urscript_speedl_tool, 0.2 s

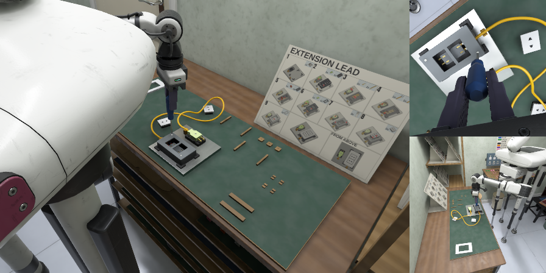R -89 460 685, -4 100 -1, -43 -1 90, 22. Base. Camera 636, 2 65 76, 100 -2 0

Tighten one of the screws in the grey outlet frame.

speedl(in_tool([0.005, 0.007, -0.002, 0.04, 0.02, -2.18]), a=5)
rq_move(226)
set_base([0.000, 0.000, 0.00])
